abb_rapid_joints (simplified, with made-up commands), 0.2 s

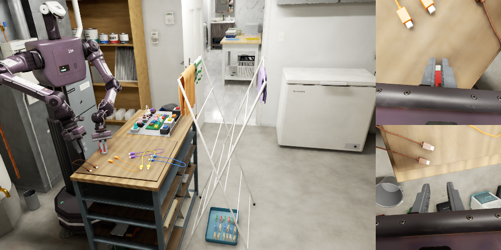R joints 97 53 -124 95 -46 -6 -160, 544 -287 155, 28 7 -96, 90 34 28, 29. L joints 30 6 -62 72 -34 -54 58, 473 -104 27, 31 -24 -92, -62 -79 0, 9. Torso joints 876. Base. Camera 1687 -965 848, -52 74 -43, 83 56 -4
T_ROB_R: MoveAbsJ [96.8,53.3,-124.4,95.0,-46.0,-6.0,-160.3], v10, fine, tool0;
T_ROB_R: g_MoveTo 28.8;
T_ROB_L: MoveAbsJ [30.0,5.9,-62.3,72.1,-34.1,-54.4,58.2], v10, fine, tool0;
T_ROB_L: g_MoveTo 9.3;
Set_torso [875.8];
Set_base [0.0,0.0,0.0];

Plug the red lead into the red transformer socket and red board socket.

T_ROB_R: MoveAbsJ [96.8,53.2,-124.4,95.0,-46.0,-6.0,-160.2], v10, fine, tool0;
T_ROB_L: g_MoveTo 0.0;
